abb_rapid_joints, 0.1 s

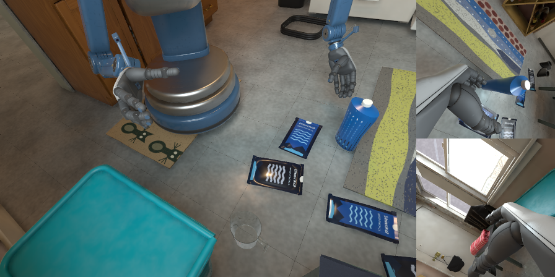R joints 3 19 -32 122 -22 -22 132, 662 31 653, 44 89 12, 90 -44 1, 136, tips 21 -16 175, 30 148 177, 6 149 178, -18 150 173, -40 147 146. L joints -16 86 -72 83 -87 -43 -61, 298 767 250, 81 -44 -37, -9 -73 67, 121, tips 21 5 177, 30 -138 178, 6 -137 178, -18 -138 173, -39 -136 151. Torso joints 14. Camera 1134 203 1009, -62 -9 -78, 3 99 -14
T_ROB_R: MoveAbsJ [3.1,19.4,-32.2,121.9,-21.5,-21.8,131.6], vmax, fine, tool0;
T_ROB_R: g_MoveTo 136.3;
T_ROB_R: Set_thumb [21.3,-15.5,175.3];
T_ROB_R: Set_index [29.9,148.4,177.0];
T_ROB_R: Set_middle [5.6,149.1,178.0];
T_ROB_R: Set_ring [-17.8,149.7,172.7];
T_ROB_R: Set_little [-39.9,147.0,145.9];
T_ROB_L: MoveAbsJ [-15.9,85.8,-72.2,83.5,-86.5,-43.4,-60.7], vmax, fine, tool0;
T_ROB_L: g_MoveTo 120.9;
T_ROB_L: Set_thumb [21.5,4.7,176.6];
T_ROB_L: Set_index [29.8,-137.7,178.0];
T_ROB_L: Set_middle [5.8,-137.4,177.9];
T_ROB_L: Set_ring [-17.7,-138.1,172.6];
T_ROB_L: Set_little [-38.8,-136.1,151.4];
Set_torso [14.3];

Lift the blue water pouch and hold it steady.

T_ROB_R: MoveAbsJ [3.1,19.3,-32.2,121.9,-21.6,-21.8,131.6], vmax, fine, tool0;
T_ROB_R: Set_thumb [21.2,-15.5,175.3];
T_ROB_L: MoveAbsJ [-17.2,81.1,-71.9,80.0,-80.0,-53.0,-68.0], vmax, fine, tool0;
T_ROB_L: g_MoveTo 120.8;
T_ROB_L: Set_thumb [21.6,4.2,176.4];
T_ROB_L: Set_middle [5.8,-137.3,177.9];
T_ROB_L: Set_ring [-17.7,-138.0,172.6];
T_ROB_L: Set_little [-39.7,-139.7,149.8];
